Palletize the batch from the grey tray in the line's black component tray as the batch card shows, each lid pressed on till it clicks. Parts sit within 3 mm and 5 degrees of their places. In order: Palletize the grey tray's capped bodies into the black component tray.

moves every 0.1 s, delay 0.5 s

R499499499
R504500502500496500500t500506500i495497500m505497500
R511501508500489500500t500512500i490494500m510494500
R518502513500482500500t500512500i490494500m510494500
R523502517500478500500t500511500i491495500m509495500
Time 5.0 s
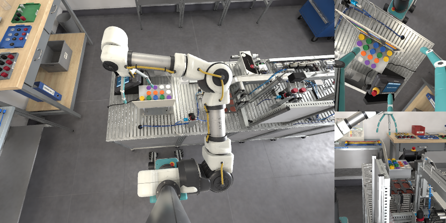C569 R454659345500600500400500492175t500404700i583548700m417548700e540603320

R524502518500477500500t500511500i490495500m510495500
R524502518500477500500t500511500i491495500m509495500e517512507
R524502518501476500500t500511500i491495500m509495500e517511506
R524503518501476499500t500511500i491494500m509494500e517511505
R524503518501476499500t500511500i491494500m509494500e516512505
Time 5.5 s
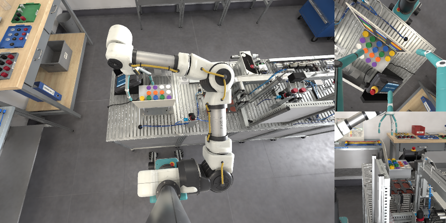C569 R458660349500600500402500478154t500417700i572542700m428542700e543605321

R524503518500477499500t500511500i490494500m510494500e515508503
R524503518500477500500t500511500i490495500m510495500e516502500
R524502518500476500500t500504500i495498500m505498500e516501499
R524502518500476500500t500516498i480489498m520489498e516505500
R524502518500476500500t500502500i497498500m503498500
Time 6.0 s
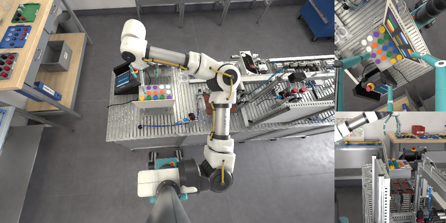C569 R469661357500600500417500445119t500436700i557533700m443533700e551610324

R525503519501477500500t500511499i487492499m513492499
R524502518501477500500t500493501i508504501m492504501e513503500
R524502518501476499500e513500497
R524501518500476499500e510500498
R524502518500476500500e511507501
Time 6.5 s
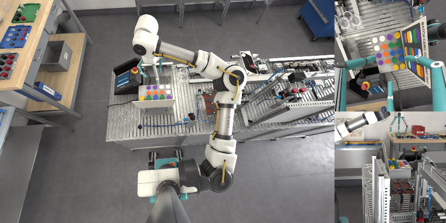C569 R480663366500600499442499419077t500454699i538522699m462522699e558612324

R525503519500477500500
R524503517501477500500
R522502516501478499500
R516501512501483499500
R508500506
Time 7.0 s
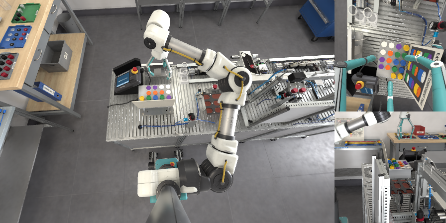C569 R491664374500600500474500403090t500448700i544525700m456525700e564614324

hold
hold
R499499498500500500500
hold
R499501498t500503500i497499500m503499500
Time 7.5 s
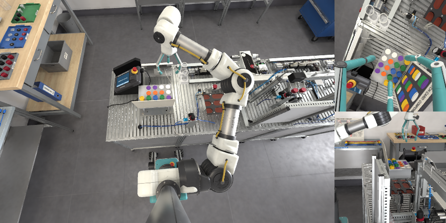C569 R500665382500600500506500400091t500448700i545526700m455526700e568618325

R499508494t500509500i492496500m508496500
R499516489t500512500i490494500m510494500
R499523485t500512500i490494500m510494500e516510499
R499527483t500512500i489494500m511494500e517511499
R499529482t500513500i489494500m511494500e516513500
R499530482t500513500i489494500m511493500e514514501
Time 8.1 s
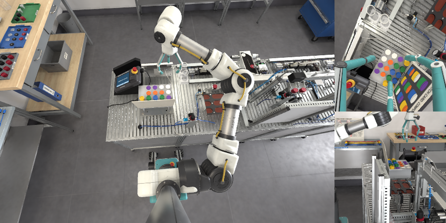C569 R501666382500600500507500400090t500449700i544525700m456525700e569618325

R499529483t500502499i498499499m502499499e514514500
R499529483t500511497i486492496m514492496e513514500
R498530483t500504500i497498500m503498500e513516500
R499530484t500503501i497498501m503498501e512515500
R499530484t500504499i494496499m506496499e512515500
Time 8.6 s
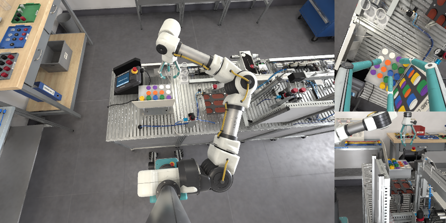C569 R501676377500600500507500400051t500469700i528516700m472516700e574622325

R499530485t500518494i477486491m523487491e511516500
R499531487t500499501i501501501m499501501e508516501
R499531488e507516501
R498532488i512508504e507517501
R498531490e506517501
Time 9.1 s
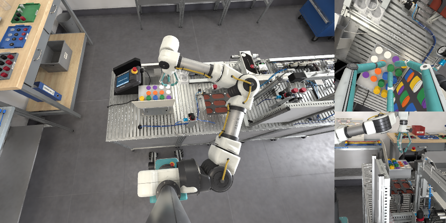C569 R501689370500600500507500400029t500479699i518511699m482510699e580628325

R499530492e505516501
R500526495e504515501
R499517498e504510500
R499507498
hold
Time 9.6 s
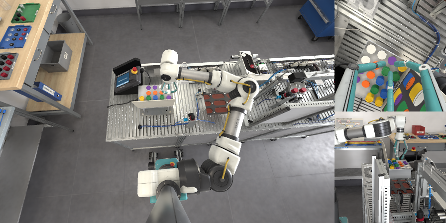C569 R501703364500600500507500400026t500480700i517510700m484510700e583634325

hold
R499499499
hold
hold
hold
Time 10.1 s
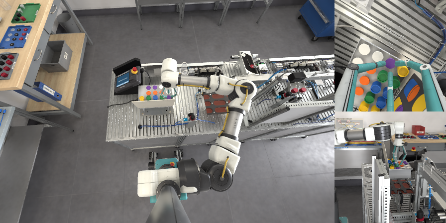C569 R500713363500600500507500400028t500479700i518510699m483510700e584639325

R498498498
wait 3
R499500499
R499507499
R499514499
R499517498
R500513498
R500507499
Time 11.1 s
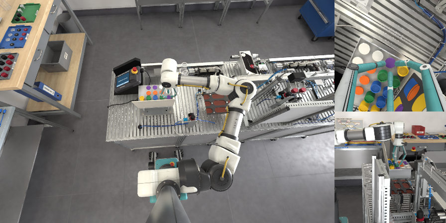C569 R500713362500600500507500400028t500479700i518510699m483510700e584639326

hold
R499500499
Rt500504499i498499500m503498499
Rt500507498i493496498m508495497
R499500499t500508497i491495497m510494496
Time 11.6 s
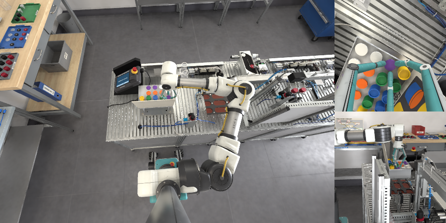C569 R500719362500600500507500400028t500479700i518510699m483510700e584642326

R499500499t500507498i491495497m509494497
R499498499t500507498i490494497m510494497
R499491499t500509498i489493496m512493496
R497482499t500510497i487492495m513492495
R485474498t500511497i486492495m515491495
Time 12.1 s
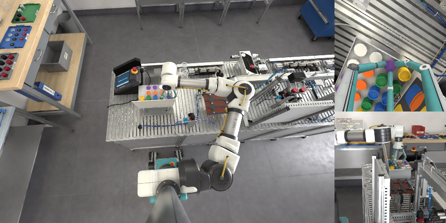C569 R500719362500600500507500400022t500483699i516509699m485509699e584642326

R473474497t500512496i484491494m516491494e479486506
R466483496t500513495i483490493m517490493e473488508
R468494497t500514495i482489492m519489492
R478500497t500515495i480488492m520488492
Rt500516495i479487491m521487491
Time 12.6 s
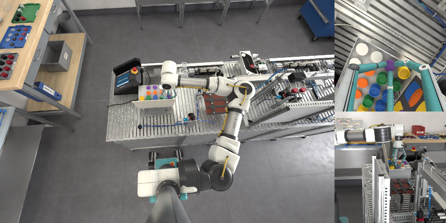C569 R500716362500600500507500400022t500483699i516509699m486508699e584641326

Rt500517494i477487490m523486490
Rt500518494i476486490m524486490
Rt500519493i475485489m525485488
R499500499t500520493i474484488m527484488
R499503499t500522492i472483487m528483487
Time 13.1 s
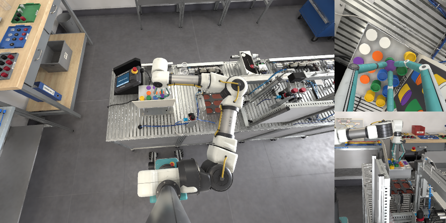C569 R489711361500600500507500400022t500483698i516509699m486509699e575637329

R499506499t500523492i471483487m529483486
R499508499t500524491i470482486m531482485
R499508499t500525491i469481485m532481484
R499509499
R499510499
R500510499
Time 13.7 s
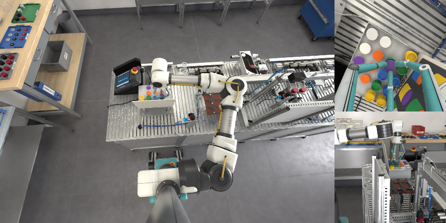C569 R488712362500600500507500400022t500484698i515510699m486509699e574637329

R500511499
R500511499
Rt500526490i467481484m533480484
R500503499t500527489i466480483m534480483
R500496499t500528489i465479483m535479483
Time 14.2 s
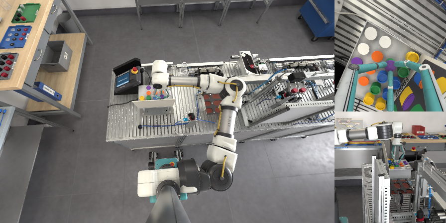C569 R488715362500600500507500400022t500484698i516510699m486509699e574639330

R500487499i464479482m536479482
R500479499
R499474498
R499477498t500527489i466480483m534480482e499487498
R499485499
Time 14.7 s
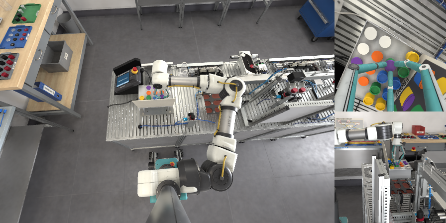C569 R488715363500600500507500400022t500483698i516509699m486509699e574640331

Rt500526490i467480484m533480483
Ri466479483m534480483
Rt500527489m535479482
hold
R501499498
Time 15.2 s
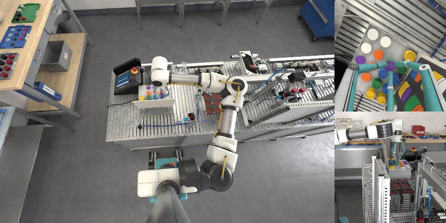C569 R488708361500600500507500400022t500484698i515510699m486509699e574636329

R510498497
R522497495
R539496493
R552495491e547501481
R561495490e554501475
R564495489e555502471
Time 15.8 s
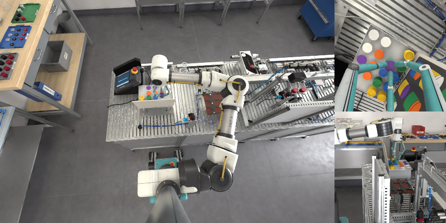C569 R489706361500600500507500400022t500484698i515510699m486509699e574635328

R565496488e554505468
R564496488e553508465
R564497487e551509462
R564497487e547509460
R564498486e544509458
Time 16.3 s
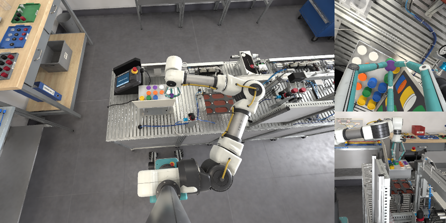C569 R508705359500600500507500400022t500484698i515510699m486509699e590635322

R564498487e542508455
R564498486
R564499486
R564499486
R564499487
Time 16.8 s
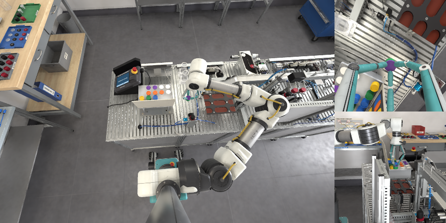C569 R537704354499600500507500400022t500484698i515510699m486509699e613638307

R563498486
R564498486
R564499486
R564499486
R563499487
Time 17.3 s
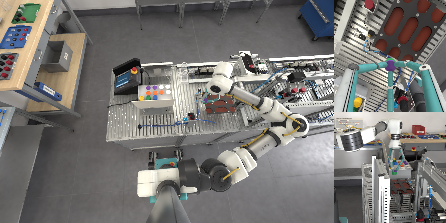C569 R565704349499600500507500400022t500484698i515510699m486509699e629642287

R560499487
R551500489
R538500491
R522500494
hold
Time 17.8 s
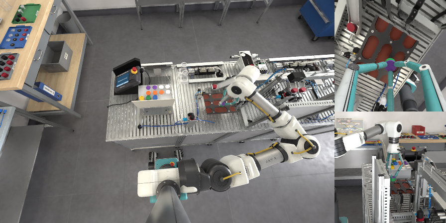C569 R594704343499600500507500400022t500484698i515510699m486509699e638648266

hold
hold
hold
R500507499
R500515499
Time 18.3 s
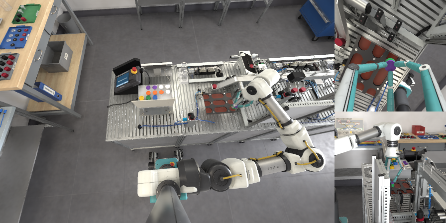C569 R612705340499600500507500400022t500484698i515510699m486509699e641651254

R501518498
R500515499
R499511498
R498509499
R497506499
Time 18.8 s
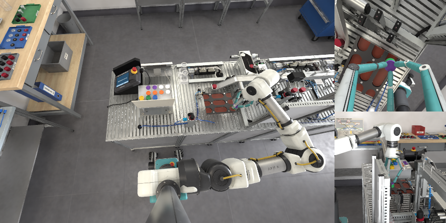C569 R612706340500600500507500400022t500484698i515510699m486509699e641651254

R497505499
hold
hold
hold
Rt500524491i468481485m532481484
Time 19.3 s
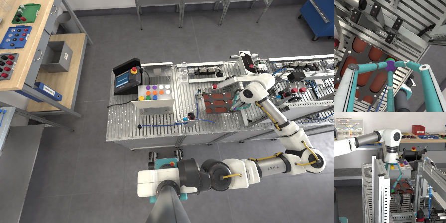C569 R613713339500600500507500400022t500484698i515510699m486509699e641652253

Rt500513496i481488492m519489492
R499499499t500501500i497497499m503498499
R499498499t500496501i502500500m497501500
R496494499t500495502i503501501m496502501
R492486501
R479483505t500499500
R462486511
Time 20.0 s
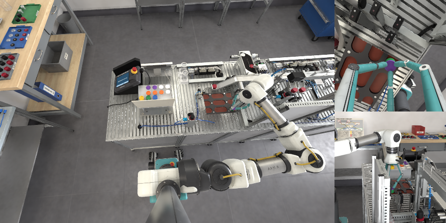C569 R612714340500600500507500400022t500484698i515510699m486509699e641652253

R447492515i500500499e493492535
R439495517m500500499e490490541
R437497518e488489542
R437498518e484488545
R437499518
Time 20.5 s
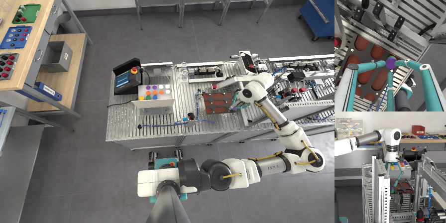C569 R610711340500600500507500400029t500479700i518510700m482510700e641652255

R437498518
R438498517
R438499518
R437499518e470490544
R437499518
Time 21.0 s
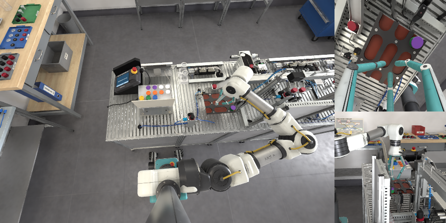C569 R585709348500600500507500400029t500479699i518510699m482510699e636647273

R437498517
R437499517
R437499518
R437499518e456495537
R437499518e454493534
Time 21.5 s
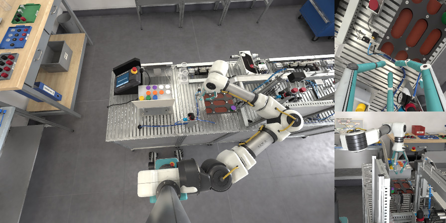C569 R558709356500600500507500400029t500479699i518510699m482510699e624643294

R437499517
R438500517
R440504517
R448509515
R461514510
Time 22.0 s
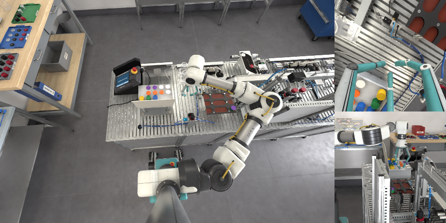C569 R531709364500600499507499400029t500479699i518510699m482510699e606639313

R477514505
R490508502e493502503
R497502500e500500500
hold
hold
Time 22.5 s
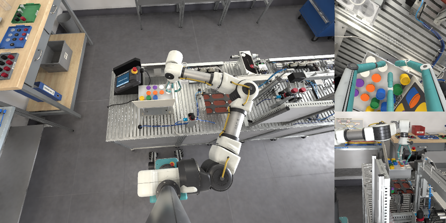C569 R505710372501600499507499400029t500479699i518510699m482510699e584639326

hold
R499505499
R499511499
R500515499
R499513499
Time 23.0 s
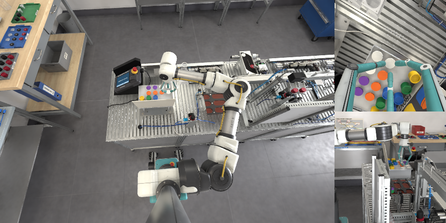C569 R500714374500600500507500400029t500479699i518510699m482510699e579640328

hold
R499502499
hold
Rt500502500i499499500m501499500
Rt500504500i497498500m503498500
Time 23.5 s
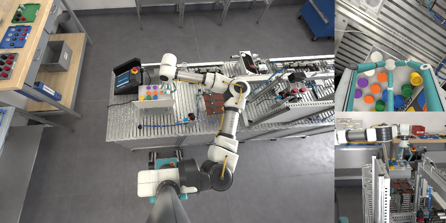C569 R500717374500600500507500400029t500479699i518510699m482510699e579642328

R499500499
Rt500505499i494497499m506497499
Rt500518493i479488491m522487491
Rt500528489i465480483m535480483
Rt500527489
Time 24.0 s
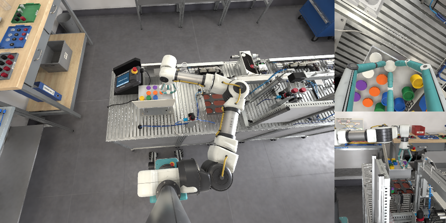C569 R500719374500600500507500400028t500480699i518510699m482510699e579643328

Rt500525490i467481484m533481484
R499498498i468481485m532481485
R499491498t500524490i469482485m531482485
R500483496t500523491m530482486
R500475486i469482486
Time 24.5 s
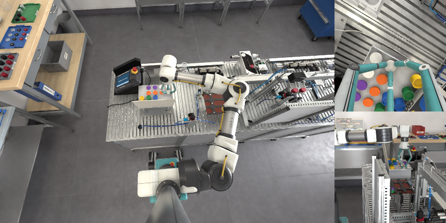C569 R500719374500600500507500400022t500484698i516509699m485509699e579643328

R501474471t500523491i468481485m531481485e513486493
R502482456e520487490
R503490448i469481485e523491489
R503499451
R502502462
R500502478
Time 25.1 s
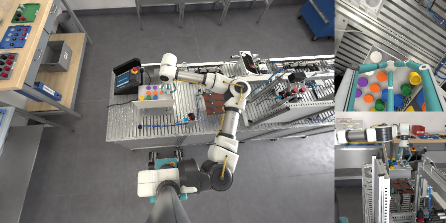C569 R500715372500600500507500400022t500485698i515510699m485510699e580641327

R499501489
hold
hold
hold
R499502500
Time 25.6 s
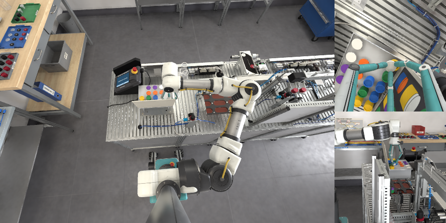C569 R501711354500600501507501400022t500485698i516510699m485510699e588637324

R499506500
R499508499
R499508499
R499509499
R499510499
R499510499
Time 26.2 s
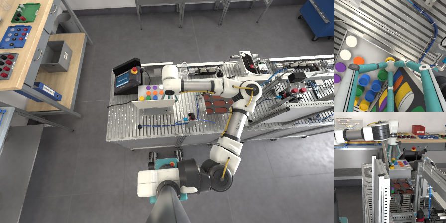C569 R501711351500600500507500400022t500485698i515510699m485510699e588637323

R500511499
R500511499
R500509499t500524490i467481484m532480484
R500503500t500527489i465480483m534479483
R500495500t500528489i463479482m536478482
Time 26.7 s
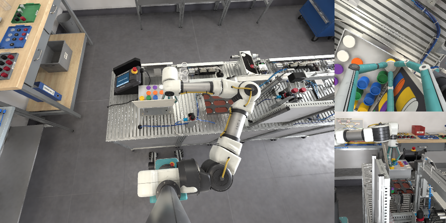C569 R501715352500600500507500400022t500485698i516510699m485510699e588639324

R500487499t500530487i461478480m538477480e501492498
R499479499i462478480e502488497
R499474500t500528488i463478481m537478481e501486497
R498477503
R499485503
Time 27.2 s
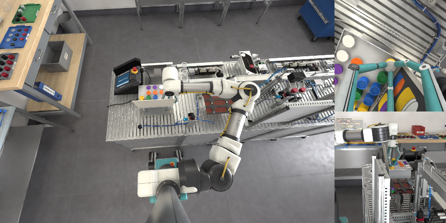C569 R501715352500600500507500400022t500485698i516509699m485509698e588640325

R499492501
hold
hold
hold
R509498501
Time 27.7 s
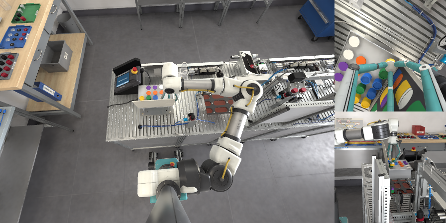C569 R501708352500600500507500400022t500485698i515510699m484510699e588635323

R522497502
R539496505
R552495505e542504476
R560495505e546505471
R564495503e545505468
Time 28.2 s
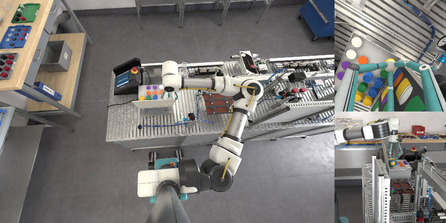C569 R501706352500600500507500400022t500485698i515510699m484510699e588635323

R565496502e545507465
R564497500e543507463
R564498498
R564499497
R564498497
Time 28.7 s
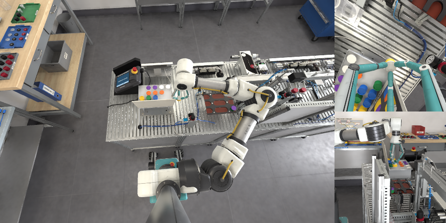C569 R521705355500600500507500400022t500485698i515510699m484510699e601636315

R564498496
R564498496
R564499496e526508460
R565499496
R565499496
